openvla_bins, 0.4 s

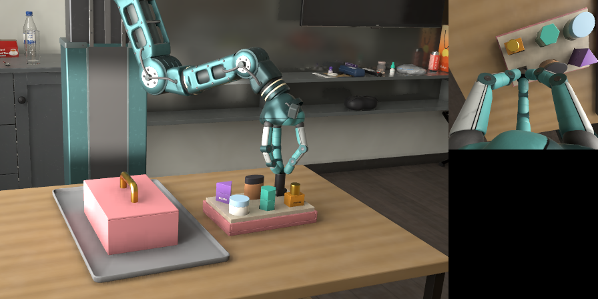R 125 39 1323, -1 100 2, -94 -1 35, 7, tips 0 -14 152, 11 7 151, -8 4 150. Base. Camera 514, 5 -96 -29

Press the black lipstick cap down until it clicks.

129 123 129 127 128 127 60 128 127 128 128 128 128 122 132 129 128 128 128
